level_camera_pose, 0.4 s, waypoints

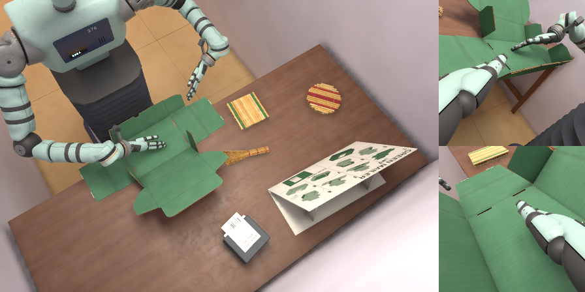R -256 1244 540, -1 61 80, 92 31 -23, 25, tips 46 87 63, 23 121 81, 11 129 85. L -116 1216 782, -94 34 -9, -16 -21 96, 24, tips 47 -88 62, 22 -121 81, 3 -128 86. Base. Camera 2051, 3 93 37, 100 -3 0
R436811385499561580592531477025t500500500i500500500m500500500 L471804446406534491484479596024t500500500i500500500m500500500 B500500500

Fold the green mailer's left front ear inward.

R435813385495559581590537478011t501499500m471482512 L466804452406534490482479596024
